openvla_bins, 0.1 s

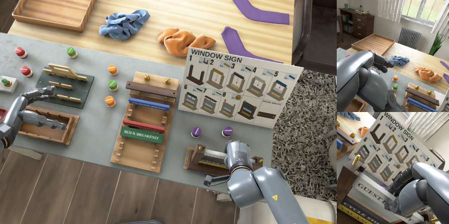R 200 146 828, 3 28 96, 21 -94 27, 7, tips 17 34 124, 24 58 125, 6 58 125, -13 42 57. L -313 -11 686, 68 -4 73, 42 83 -35, 96, tips 17 13 122, 29 -106 123, 6 -107 125, -18 -107 121. Base. Camera 1858, 0 -36 -93

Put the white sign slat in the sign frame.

128 133 141 128 128 128 0 128 128 128 128 128 128 128 128 128 128 128 128 128 128 128 128 128 128 255 128 128 128 128 128 128 128 128 128 128 128 128 128 128 128
